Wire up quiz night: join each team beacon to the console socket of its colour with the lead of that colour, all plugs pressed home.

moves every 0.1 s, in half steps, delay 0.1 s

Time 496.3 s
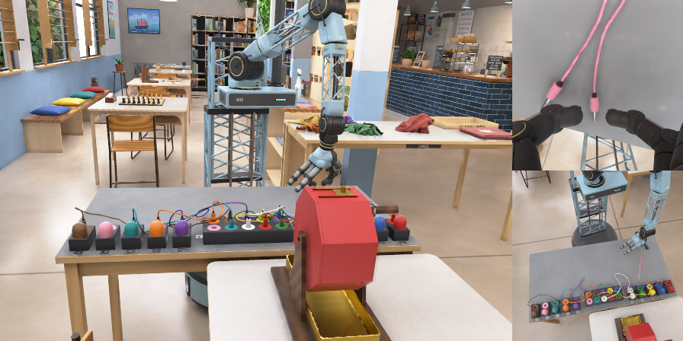C518 R578649652491599515410498457027t500470657i530623659m500520658r470622659e575470674

hold
Rt500501501
hold
hold
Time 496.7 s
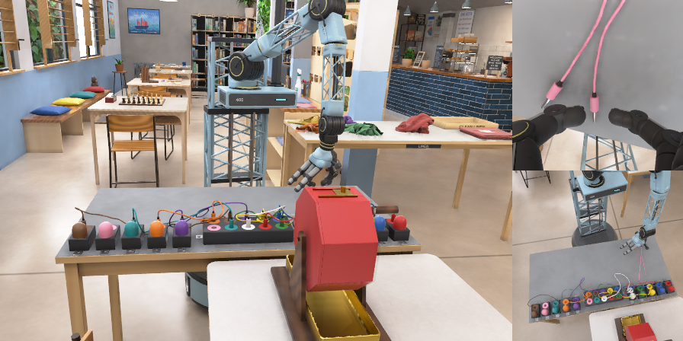C518 R578649651491599515410498457029t500473658i530625656m500525660r470625657e575470674

R503524500t500503500m500497500
R507546498500498500500t500506500m500495500
R506550500502496501500
R503536500500496500500m500495500
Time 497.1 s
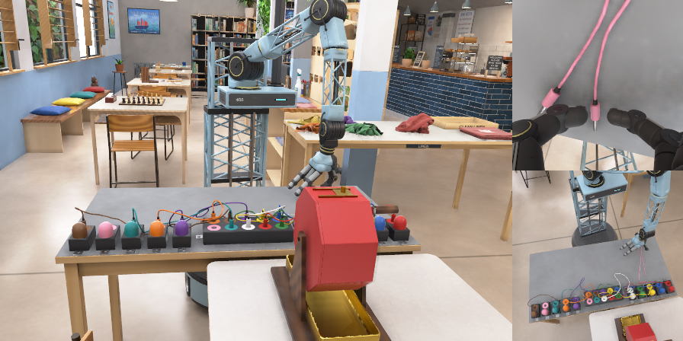C518 R579656651491598515410498456021t500477658i530625657m500521660r470625657e577477671

Rt500503500m500495500
R500506500t500503500m500495500
Rm500495500
Rt500503501m500496501
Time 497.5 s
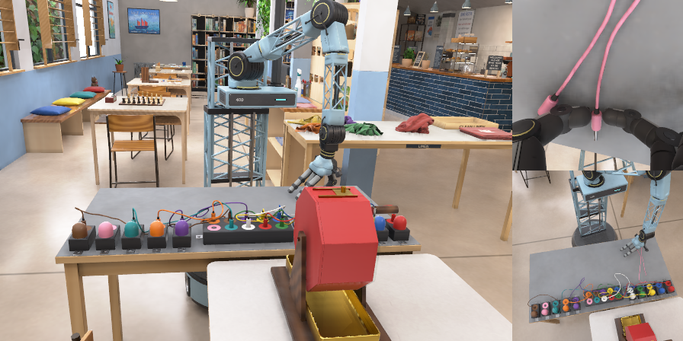C518 R579658651491598515411498455012t500480657i530625657m500515660r470625657e577478670

R497504500t500503501m500496501
Rt500499500i500499501m500499499
Rt500500499i500496504m500497498r500498502
Rt500502498i500493506m500494496r500493506
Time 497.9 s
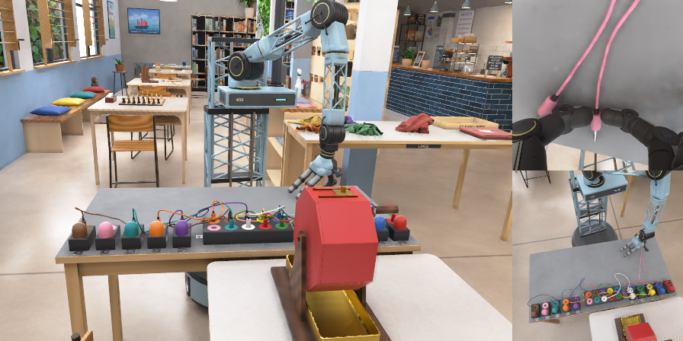C518 R579658651491599515411498455009t500481657i530625657m500514660r470625657e577478670

Ri500493506r500492507
Rt500504499i500493506m500494497r500492507
R500496500i500492506m500494498r500492506
R500490500r500492506
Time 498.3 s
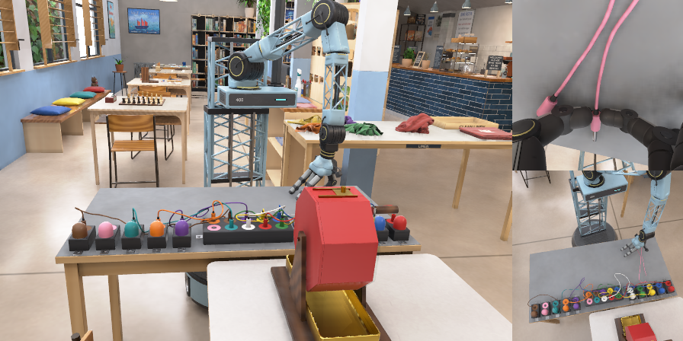C518 R579658651490599514411498455008t500482656i530622659m500513659r470616664e578478671

R499480502i500492506m500493497r500493505
R499472502t500504499i500492506r500494504
R500466500i500492505r500498502
R501466498t500503499i500492505m500495498r500498501
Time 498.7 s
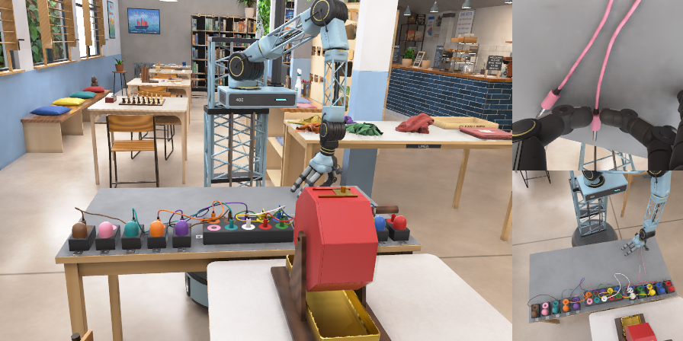C518 R579654651491598514411498455007t500482657i530613666m500513659r470608670e577475672

R500478500t500501500i500492505m500497499r500501499
R500490500i500494504r500504497
Ri500498501r500509494
Ri500501499
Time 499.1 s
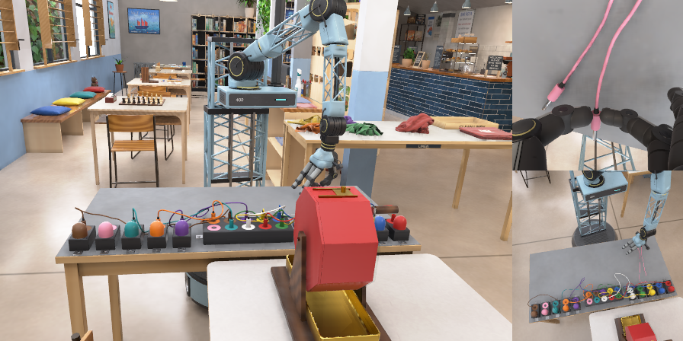C518 R579650651491598515411498455008t500481658i530604672m500513660r470607671e576471674

hold
R485494493497500500500t500503499m500495498
R460482482493502502500i500498501m500495497r500499500
R434470470489504501500i500496503m500494497r500498501
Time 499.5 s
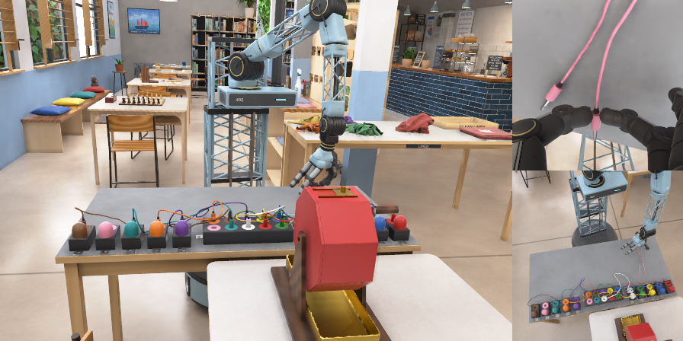C518 R576648650490599513410497456008t500482658i530605671m500513660r470612667e575470674

R418462464486504501500i500495503r500498501
R409460459485506503500t500504498i500495502r500494504
R407462457482506503500
R405466458480506504500i500498501r500494504
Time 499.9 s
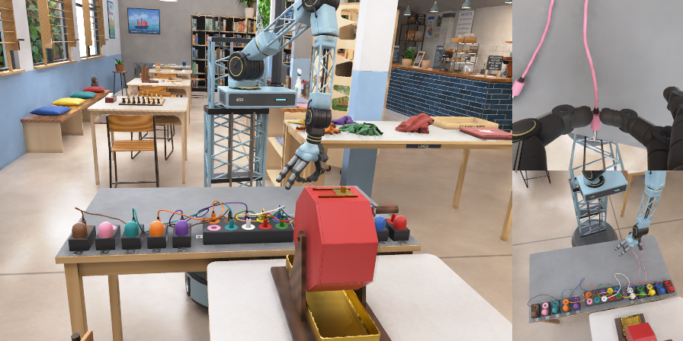C518 R558641642490599502409491460007t500482658i530599674m500512660r470607671e566461673

R402468455479506503500i500499501
R397470454477508502500
R396472453475508502500t500503499i500498501
R394476451475508502500
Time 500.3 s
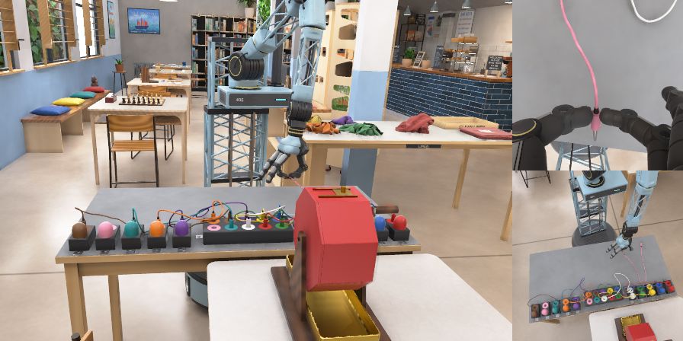C518 R540635633488599490407485465007t500482657i530598675m500512660r470604673e558456671

R396476453475508502500t500504498
R396476453475508502500
R396476453473508501500e427488471
R403478456476506500500t500503499
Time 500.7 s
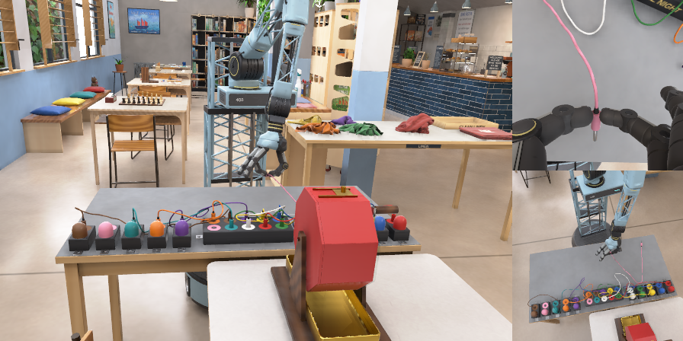C518 R516630622486595471406478475007t500482657i530597675m500512660r470604673e539451664

R416482462479506500500t500504498i500499500m500493497r500499500
R432484468482504500500t500503499i500498501m500495498
R444488476484504500500t500504498m500493497r500498501
R440486472484504500500i500501500m500495497r500497501
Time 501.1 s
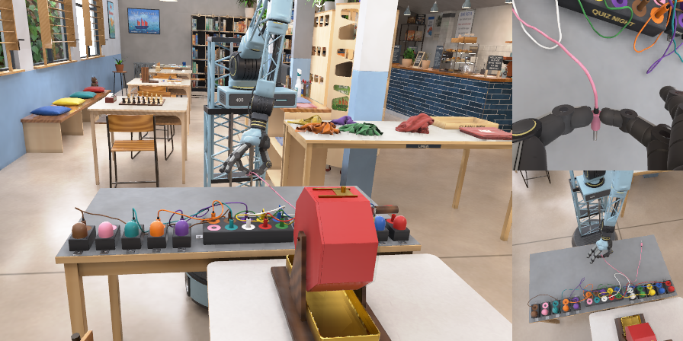C518 R501626616485590460405475481007t500482658i530595676m500512660r470602673e526450660

R421482463480506499500i500501500
R403478456476506498500m500494497r500497501e415502477
R396478453474506496500i500499500m500493496r500496502e407506476
R403480456477506496500t500505498m500492496
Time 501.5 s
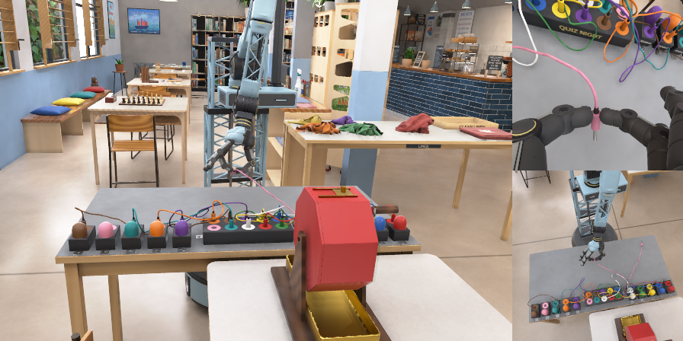C518 R482622607484583447404474489007t500482658i530596676m500512660r470598675e510451656

R415482461479506497500t500506497m500491495r500497501
R430484468481504497500m500490494r500498501
R444488473484504497500i500499500m500491495
R440488472484504497500t500505498m500492496
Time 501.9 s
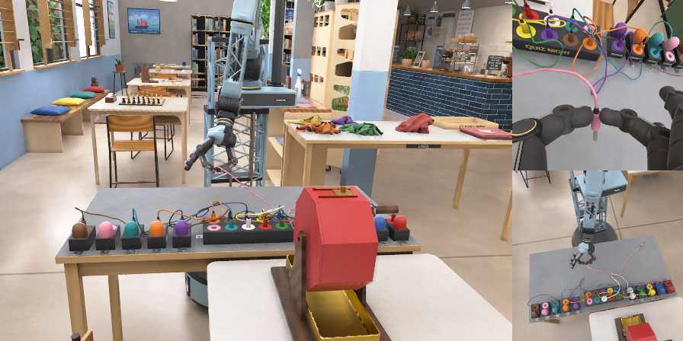C518 R467619600484576437403475495007t500482657i530595676m500512660r470595676e495452653

R422484465481504497500t500504498m500493496r500499500
R405478458477504496500t500503498m500494497e423518492
R396476453473504495500i500501500r500501500
R396478453473504495500t500504498m500493496r500501500
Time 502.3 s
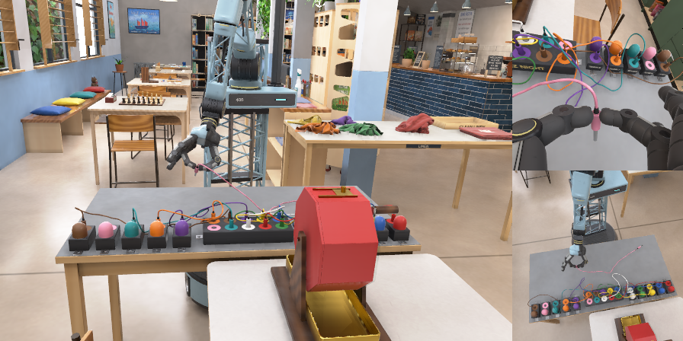C518 R449615592483566427403477501007t500482658i530594676m500512660r470595676e481455652

R394478451473504495500t500505498m500492496
R394478448474504493500t500506497m500491495
R398480444474504493500m500490495e422534499
R404482436475502495500t500507497m500489494r500499500e433538495
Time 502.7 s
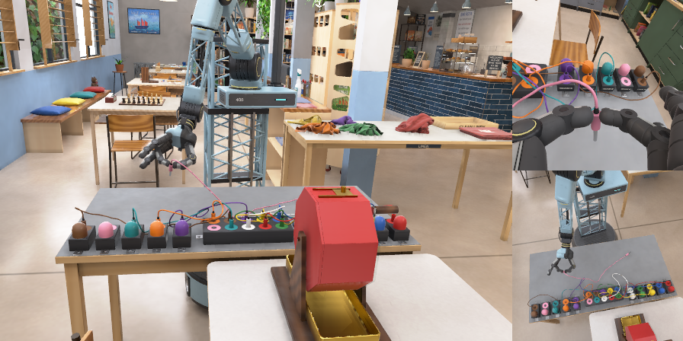C518 R428610581483553417402482508007t500482657i530595676m500512660r470595676e463461652

R412486427478502495500e440540493
R417488418478502495500m500488494e443546490
R425492409480502496500e451550487
R430494403483502496500e458552485
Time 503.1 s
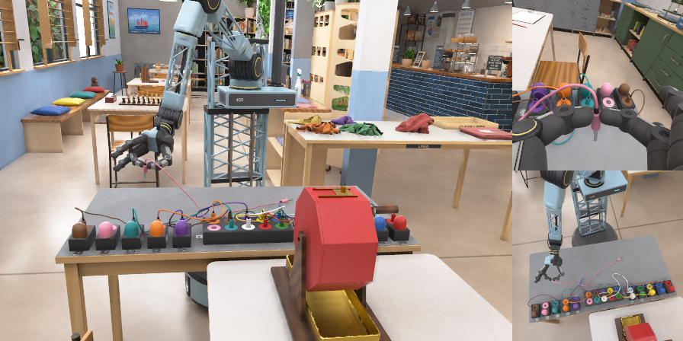C518 R410607565484541410402486511006t500483658i530595676m500512660r470594676e451470651

R436494400483502496500e463554484
R440502404483502496500e464564480
R448518408483502496500e464578477
R457542421484502497500e465592473
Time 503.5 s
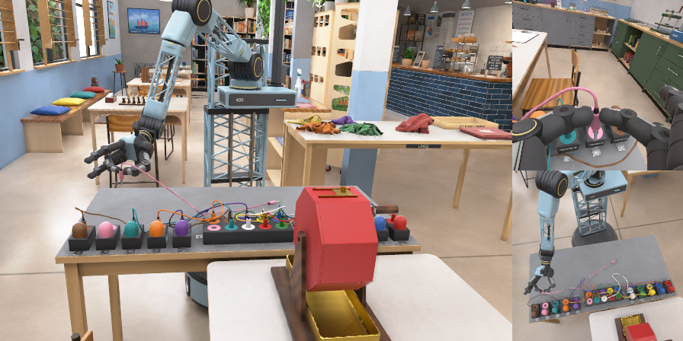C518 R399607548484532407401490513006t500483658i530595676m500512660r470594676e445478648

R473566442485500495500e469604471
R489578461485500495500
R500584476487502497500
R503580484489502498500
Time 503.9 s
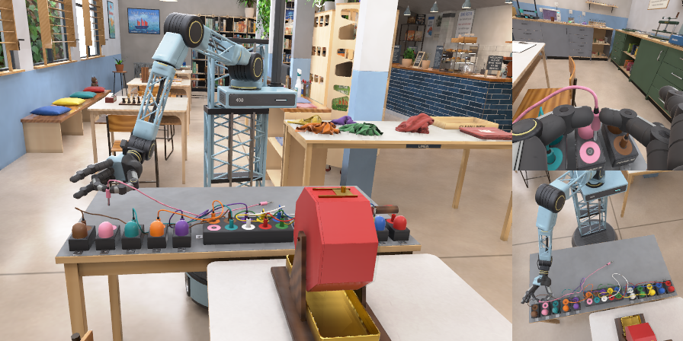C518 R393621537485522404401495514006t500483658i530595676m500512660r470594676e437503642

R505570488491500498500
R505548491494500498500
R504522495t500505498i500499501m500491496
Rt500503498m500494497
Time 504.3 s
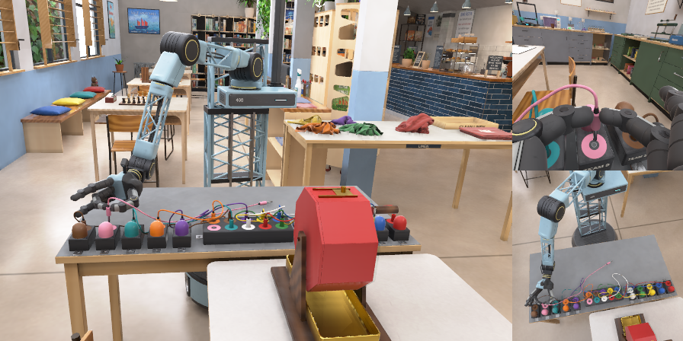C518 R393632535485518403401497514006t500483658i530595676m500512660r470594676e435514641

R502500501i500501500r500501499
Ri500502499r500502499
hold
hold
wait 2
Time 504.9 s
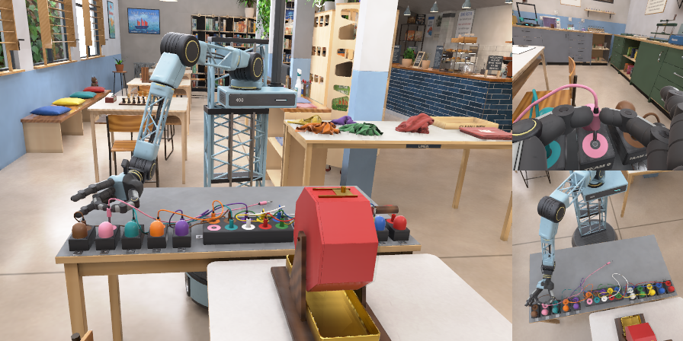C518 R393632535485518403401497515007t500482658i530597676m500512660r470596675e435515641

R502498501i500501499r500501499
hold
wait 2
R498512499498500499500t500505498i500502499m500492496r500503499
R497522497t500509496i500504498m500487492r500504499
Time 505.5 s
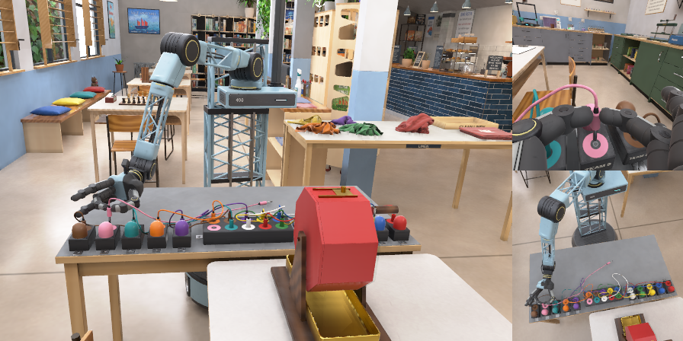C518 R394632535485518403401497515007t500482658i530598675m500512660r470597674e435515641

R497528500t500513493i500502499m500481488r500503499
R497524500t500515491i500499501m500476484r500499501
R499526502t500517490i500497502m500473481r500497501
R499528502t500519488i500496502m500470478r500497501
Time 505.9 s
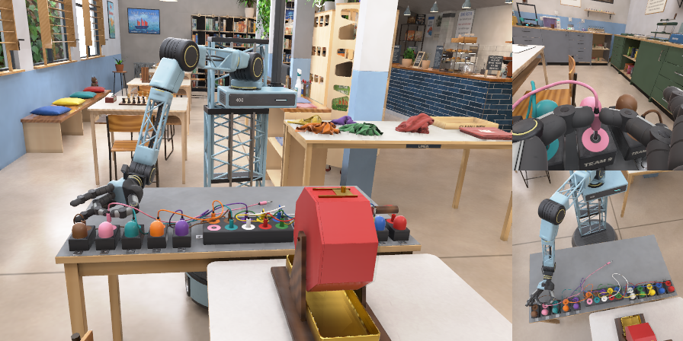C518 R393637535485517403401497514005t500483657i530599674m500512660r470598675e434520640

R499520502t500521486m500467474r500498501
Rt500523484i500498501m500464471
R502508501
Ri500499501
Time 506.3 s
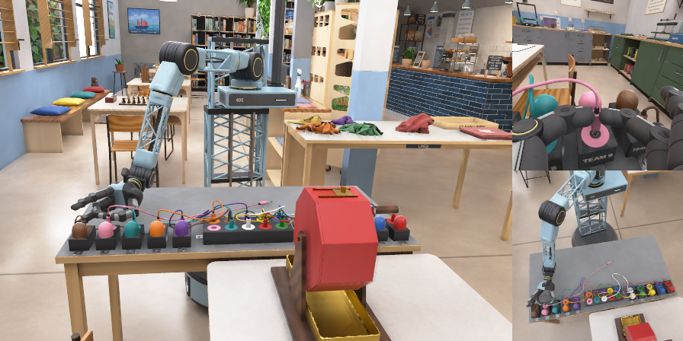C518 R393639535485517403401497515004t500484657i530596676m500512660r470595676e434523640

hold
Rt500521486i500501499m500466474r500502499
R502506501t500512492i500512493m500479486r500506497
R500504500t500501499i500521487m500498497r500520488
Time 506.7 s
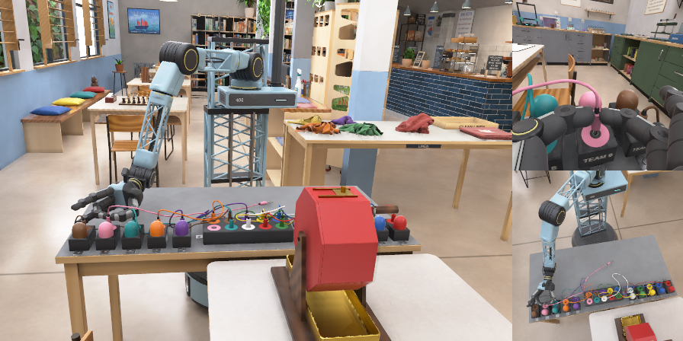C518 R393639535485517403401497515005t500484657i530598675m500512660r470596676e434523640

Rt500495500i500521487m500507500r500521487
R500500500504496501500t500495501i500515489m500507500r500526482
R503492497513488509500t500495501i500510492m500506501r500519485
R501480496521482515500i500507494m500503500r500509493e521456494
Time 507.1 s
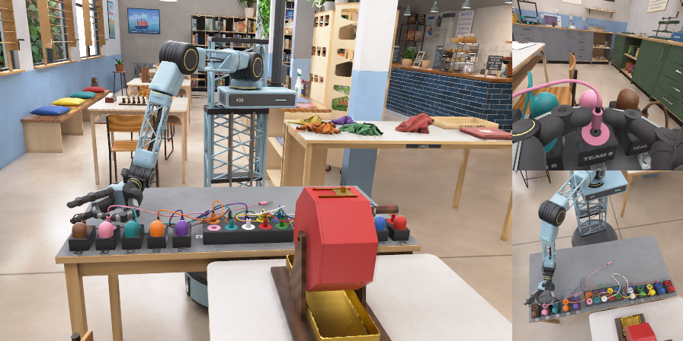C518 R393639535488521403401494511016t500480658i530620660m500519660r470624658e434521640

R501476496525478517500t500499500m500501500r500501499e524450494
R500484497522482514500m500499500
R498490499512490508500t500501500
hold
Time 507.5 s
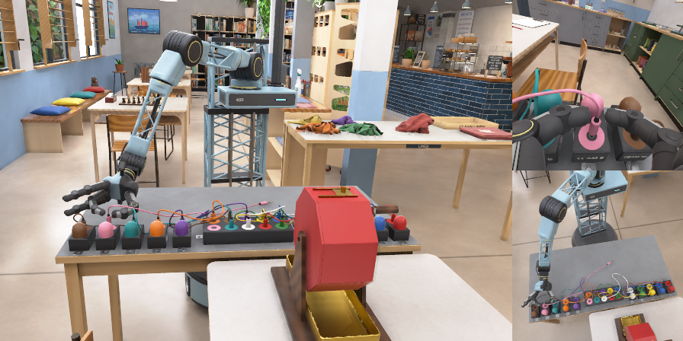C518 R393636534497533406401484498017t500479658i530624657m500519660r470625657e438514639

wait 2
R500500500t500501500m500499500
R500502500t500504500m500495500
R500504500
R500504500t500504500m500495500
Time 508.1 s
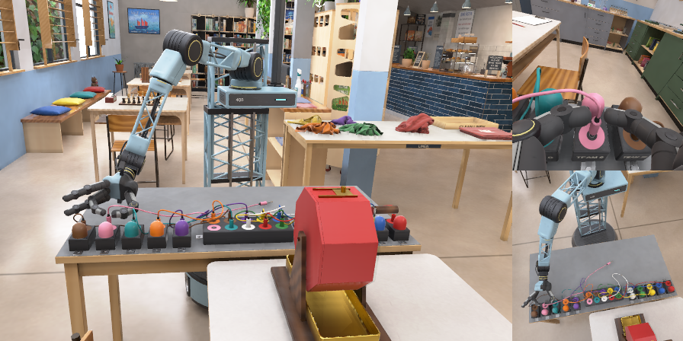C518 R393636534497533406401484498012t500481658i530624657m500516660r470625657e438514639

R500504500t500504500m500495500
R500504500m500495500
R500512500t500499500m500499500
R500522500t500507496i500498502m500487493r500497503
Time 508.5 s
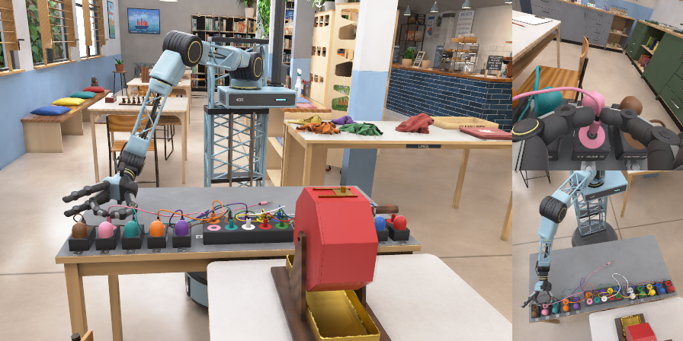C518 R393637534497533406401484498004t500484658i530624657m500512661r470625657e438515639

R502530501t500515491i500495504m500475483r500493506
R502532501t500523484i500493506m500465471r500493506
R500526503503500500500i500492506m500465471r500492506
Rt500521486i500492506m500465472r500492506
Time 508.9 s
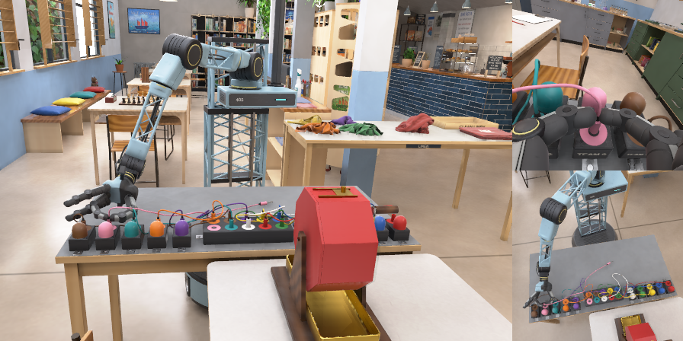C518 R394641533497533406401485497001t500487655i530619661m500511659r470619662e437518639

R499514504t500520487i500492506r500492506
Ri500492505r500492505
Ri500492505r500492505
Ri500492505r500492505
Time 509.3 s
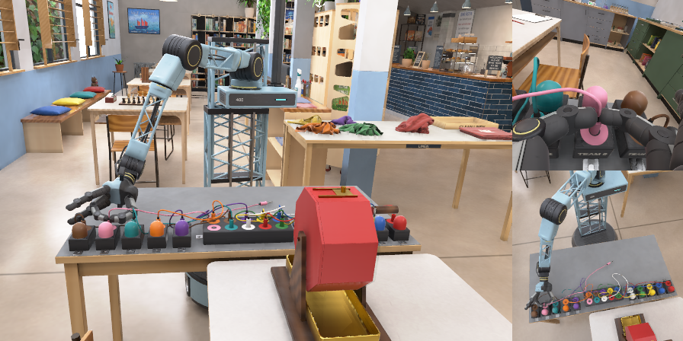C518 R394641534498534406401485497000t500487655i530609668m500511659r470609669e437518639

Ri500492505r500492505
Ri500492504r500492504
Ri500492504r500495502
Ri500494503r500496502
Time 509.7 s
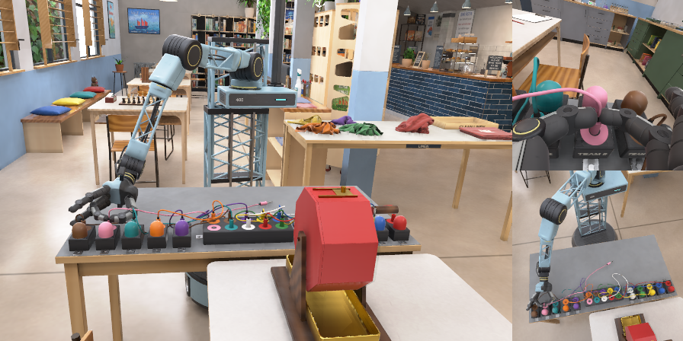C518 R394641534498534406401485497000t500487656i530601673m500511659r470601674e437518639

Rr500495502
R499512504i500499501m500466473r500496502
R499506504t500511493i500508496m500476483r500506497
R499498504t500496500i500517491m500498495r500519489
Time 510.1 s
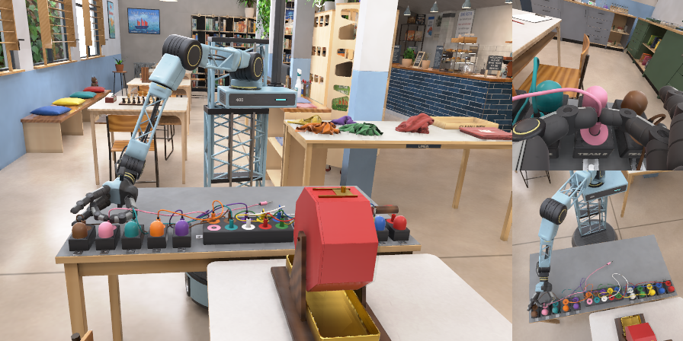C518 R394641534498534406401485497000t500487656i530596676m500511659r470597675e437517639

R500494503t500486503i500521488m500513500r500521487
R500488506t500485504i500518488m500515501r500516489
R500470518t500486502i500512490m500515502r500512490
R500448534501500498500t500494500i500509492m500506501
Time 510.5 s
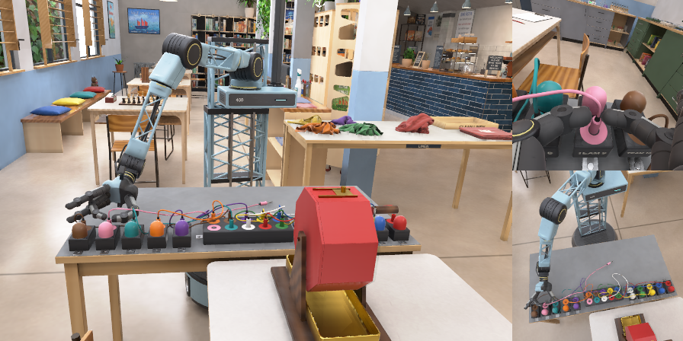C518 R393639535497534406401485497024t500475659i530618663m500522660r470619662e437514640

R499430557508500491500t500499499m500501500
R503424574516502482500i500503497
R511426583522506477500i500503497m500499500e509374539
R528436584528510477500
